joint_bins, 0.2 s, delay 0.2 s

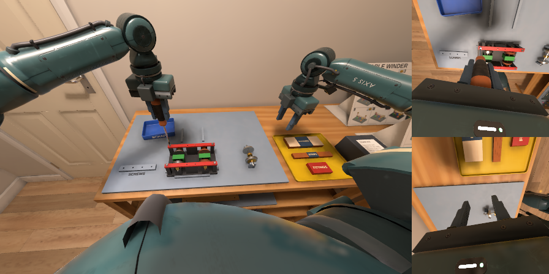R joints 79 83 -74 107 -90 95 -61, 389 -430 159, 0 0 -100, -100 8 0, 50. L joints 97 12 -83 80 96 -100 45, 477 3 229, -1 0 -100, -42 -91 0, 29. Torso joints 391. Base. Head -18 47. Camera 105 -25 498, 65 -21 -73, -31 -95 0

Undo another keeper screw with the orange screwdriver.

128 128 128 128 128 128 128 115 128 128 128 129 128 128 41 0 128 128 128 128 128 128
